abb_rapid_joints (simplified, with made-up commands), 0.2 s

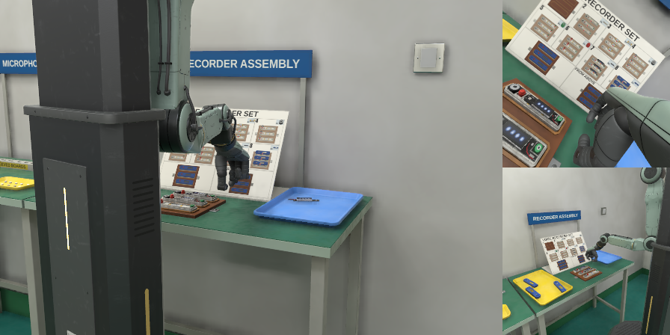R joints -26 -12 107 -7 -56 13, 463 186 54, 3 2 -100, 96 27 4, 15, tips 23 32 128, 23 80 131, 8 52 90, -13 48 80. Torso joints 781. Base. Camera -623 -744 399, 77 60 -19, 62 -79 1
MoveAbsJ [-26.1,-12.5,106.8,-7.2,-55.6,12.5], v10, fine, tool0;
g_MoveTo 14.5;
Set_thumb [22.7,32.4,128.3];
Set_index [23.3,80.1,130.6];
Set_middle [8.3,52.0,89.6];
Set_ring [-13.2,48.1,79.5];
Set_torso [781.2];
Set_base [0.0,0.0,0.0];

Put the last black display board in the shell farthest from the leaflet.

MoveAbsJ [-16.2,-11.4,105.7,2.7,-54.9,-3.6], v300, fine, tool0;
g_MoveTo 14.3;
Set_thumb [22.0,33.0,128.3];
Set_index [23.3,79.4,130.4];
Set_middle [8.3,52.0,89.8];
Set_ring [-13.2,48.2,79.1];
